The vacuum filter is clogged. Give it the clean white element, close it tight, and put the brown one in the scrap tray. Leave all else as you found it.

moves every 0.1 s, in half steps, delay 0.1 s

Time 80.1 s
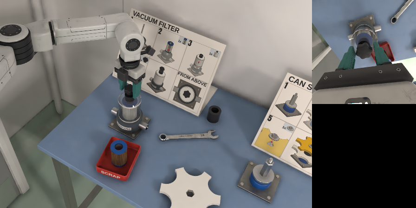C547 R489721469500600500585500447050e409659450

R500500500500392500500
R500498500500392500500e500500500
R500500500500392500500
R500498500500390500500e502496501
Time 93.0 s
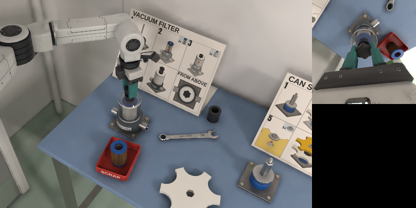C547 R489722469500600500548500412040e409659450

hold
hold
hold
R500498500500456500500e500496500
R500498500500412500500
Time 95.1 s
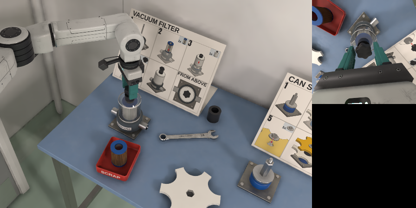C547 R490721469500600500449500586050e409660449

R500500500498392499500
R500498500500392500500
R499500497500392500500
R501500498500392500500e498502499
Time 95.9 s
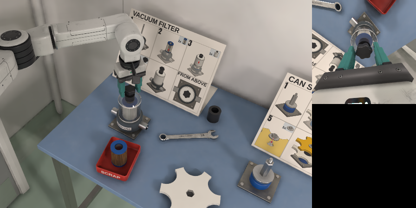C547 R489722469500600500415500447050e409663449

R500498500500426500460
R500500500500458500460
R501500498500482500500
R499500497500496500460
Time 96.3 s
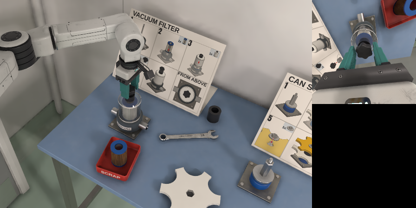C547 R490722469500600500448500414042e409664449

R500498500500500500462
hold
hold
hold
R500500500500546500500e496492500
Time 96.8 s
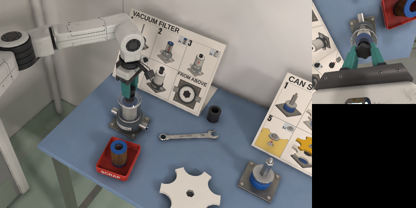C547 R489722469500600500449500414036e409664449

R500500500500590500500
R500500500500608500500
R500500500500610500500e496492500
R500500500500610500500
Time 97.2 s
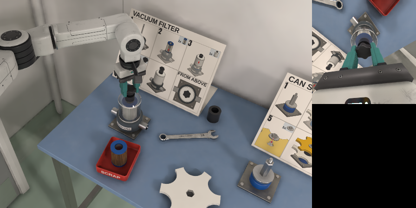C547 R489722469500600500409500459036e409663449

R500500500500610500500
R500500500500610500500e502496501
R500500500500610500500
R500500500500610500500
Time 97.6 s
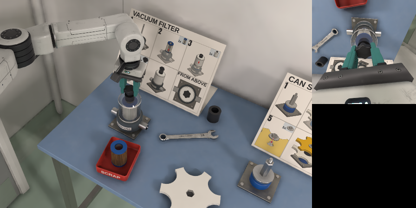C547 R490722469500600500407500537036e409662449

R498500499500610500500e502496501
R498500499500610500500
R498500499500610500500e497492501
R500500500500610500500
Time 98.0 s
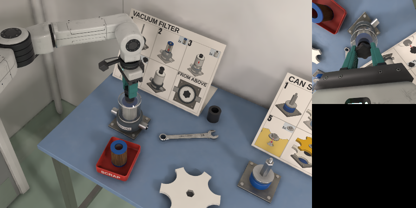C547 R490722469500600500462500593036e409661449

R500500500500610500500
R500500500500610500500e500496500
R498500499500610500500
R498500499500610500500
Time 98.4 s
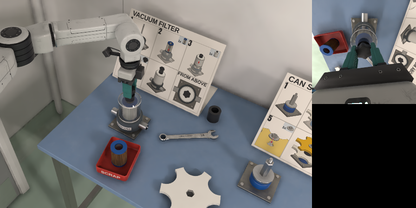C547 R490722469500600500541500591036e409660449

R498500499500610500500e502496501
R500500500500610500500
R500500500500610500500
R500500500500610500500e500496500
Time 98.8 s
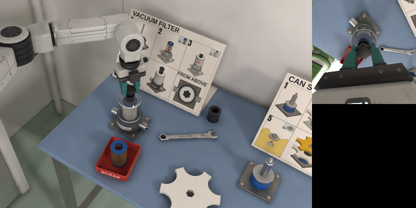C547 R490722469500600500594500534036e409660449

R500500500500610500500
R500500500500610500500
R500500500500610500500e500496500
R500500500500610500500
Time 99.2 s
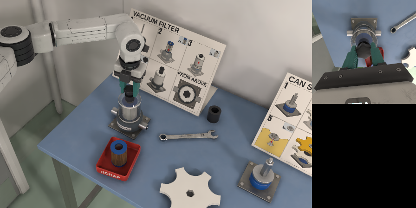C547 R489722469500600500590500456036e409660449

R500500500500604500514
R500500500500570500500e500496500
R500500500500530500500
R500500500500508500500
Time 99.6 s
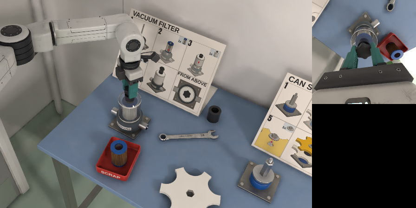C547 R489722469500600500549500413038e409659449

hold
hold
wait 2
R500498500500456500500
R500498500500412500500
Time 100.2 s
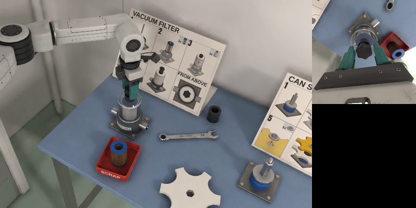C547 R490722469500600500547500412050e410658449

R498500499500392500500e496500500
R498500499500390500500
R500498500500392500500
R501498498500392500500e500502500
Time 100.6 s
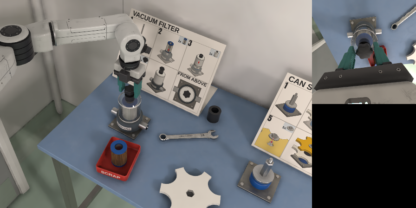C547 R489722469500600500593500464050e409659450

R500500500500392500500
R500498500500390500500e502496501
R500500500500390500500
R500498500502392501500
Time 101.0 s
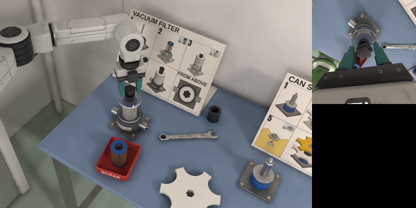C547 R489722469500600500591500541050e409660449

R498500499500392500500e502500501
R500498500500392500500
R500498500500392500500
R501500498500392500500
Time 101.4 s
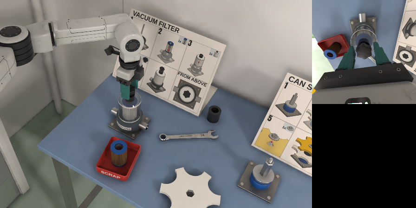C547 R489722469500600500534500594050e409660450

R501500498500390500500e498500499
R500500500500390500500
R500500500500392500500
R500500500498392499500e500504500
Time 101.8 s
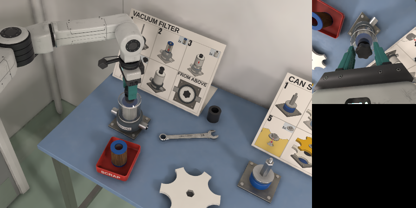C547 R489722469500600500457500590050e409661449

R498498499498392499500
R498498499500392500500
R501500498500392500500e498502499
R501500498500390500500
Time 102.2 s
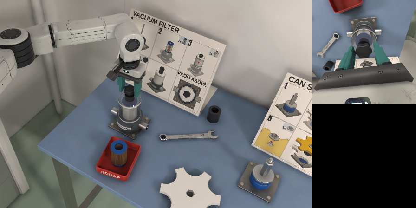C547 R489722469500600500406500533050e409662449

R500498500500390500500
R500500500500392500500e498504499
R500498500500392500500
R500498500500398500460
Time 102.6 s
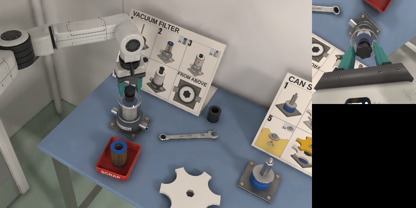C547 R489722469500600500411500455050e409663449

R500500500500426500460e498504499
R500500500500458500460
R498498499500482500500
R501498498500494500460
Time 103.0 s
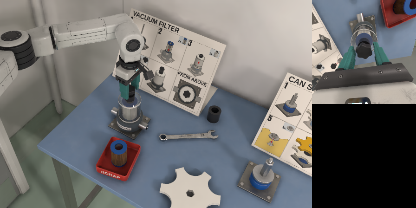C547 R489722469500600500447500415045e409663449

R500500500500500500462
hold
hold
hold
R501500498500546500500
